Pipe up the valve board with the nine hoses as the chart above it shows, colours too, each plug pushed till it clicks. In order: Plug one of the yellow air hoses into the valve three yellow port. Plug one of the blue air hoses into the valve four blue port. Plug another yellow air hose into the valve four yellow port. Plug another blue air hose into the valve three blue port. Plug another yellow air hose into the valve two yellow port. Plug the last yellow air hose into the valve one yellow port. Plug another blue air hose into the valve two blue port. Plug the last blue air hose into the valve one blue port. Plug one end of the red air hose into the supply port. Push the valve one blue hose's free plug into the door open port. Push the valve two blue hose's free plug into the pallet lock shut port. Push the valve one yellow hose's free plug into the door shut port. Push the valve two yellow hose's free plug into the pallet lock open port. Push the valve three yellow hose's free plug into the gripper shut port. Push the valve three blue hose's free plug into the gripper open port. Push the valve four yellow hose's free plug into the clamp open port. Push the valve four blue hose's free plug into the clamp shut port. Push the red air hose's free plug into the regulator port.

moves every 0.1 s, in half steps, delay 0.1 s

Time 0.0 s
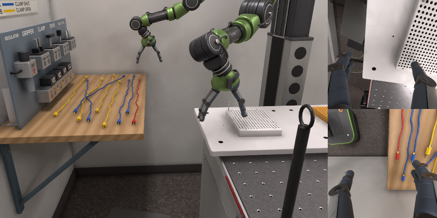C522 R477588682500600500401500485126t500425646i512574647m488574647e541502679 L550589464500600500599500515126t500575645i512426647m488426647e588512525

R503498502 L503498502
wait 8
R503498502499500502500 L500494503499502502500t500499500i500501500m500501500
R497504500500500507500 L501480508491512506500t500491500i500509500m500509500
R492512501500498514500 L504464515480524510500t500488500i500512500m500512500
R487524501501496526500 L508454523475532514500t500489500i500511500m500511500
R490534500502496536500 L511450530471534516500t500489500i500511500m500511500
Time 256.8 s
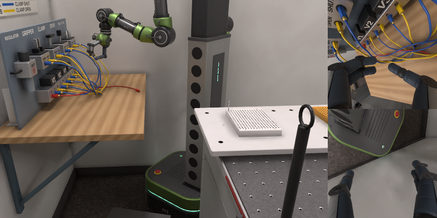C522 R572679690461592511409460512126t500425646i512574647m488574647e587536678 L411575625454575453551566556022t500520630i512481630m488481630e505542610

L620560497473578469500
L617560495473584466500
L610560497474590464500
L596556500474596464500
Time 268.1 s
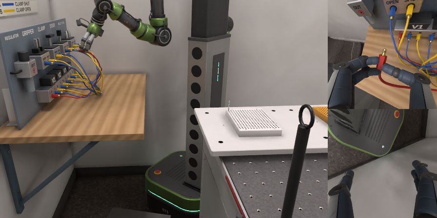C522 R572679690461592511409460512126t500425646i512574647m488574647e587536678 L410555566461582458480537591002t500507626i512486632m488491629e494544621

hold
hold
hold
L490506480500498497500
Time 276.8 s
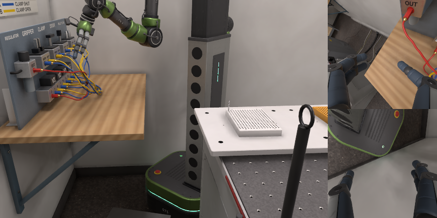C522 R572679690461592511409460512126t500425646i512574647m488574647e587536678 L411551540483578440449545573066t500542641i512459643m488459643e483544612

hold
hold
hold
hold
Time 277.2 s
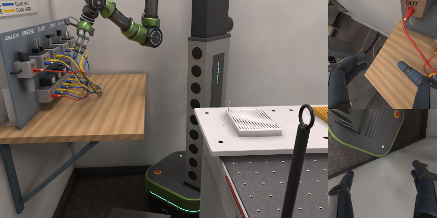C522 R572679690461592511409460512126t500425646i512574647m488574647e587536678 L411551540483578440449545573066t500542641i512459643m488459643e483544612

hold
hold
hold
hold
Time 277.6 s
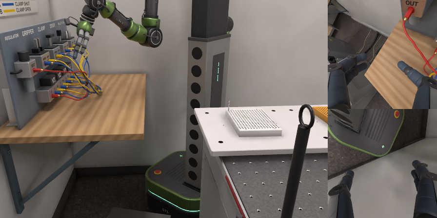C522 R572679690461592511409460512126t500425646i512574647m488574647e587536679 L411551540483578440449545573066t500542641i512459643m488459643e483544612

done
